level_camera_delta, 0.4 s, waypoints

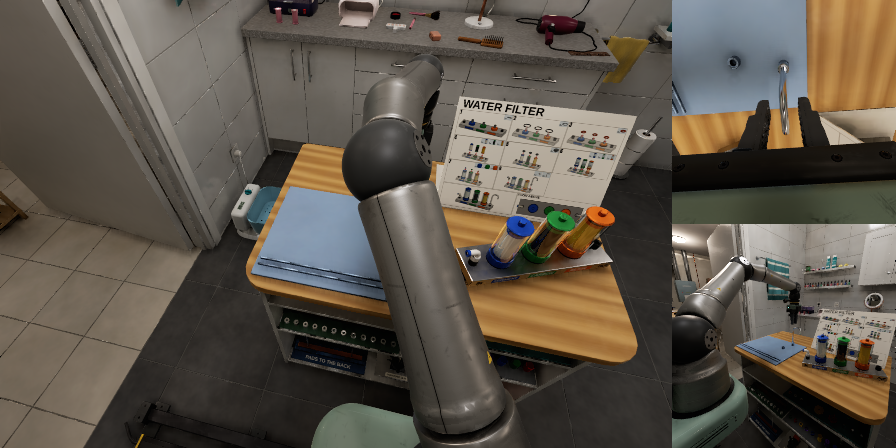R 169 529 628, 0 100 -1, 22 1 98, 28. Base. Camera 712, 0 77 64, 100 0 0

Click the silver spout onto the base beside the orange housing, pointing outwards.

R501572498501500501500 B500500500
